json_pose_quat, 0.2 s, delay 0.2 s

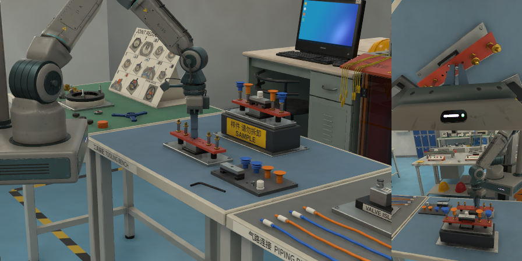R 494 136 62, 0 -1 -100, 4 100 -1, 8. Base. Camera 357 -1750 591, 7 96 -27, 100 -8 0
{"arm": {"position": [0.494, 0.136, 0.062], "rotation": [0.000, -0.020, -1.000, 0.003], "gripper": 0.008}, "base": [0.000, 0.000, 0.000]}

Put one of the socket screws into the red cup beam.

{"arm": {"position": [0.495, 0.135, 0.062], "rotation": [0.000, -0.019, -1.000, 0.003], "gripper": 0.018}}
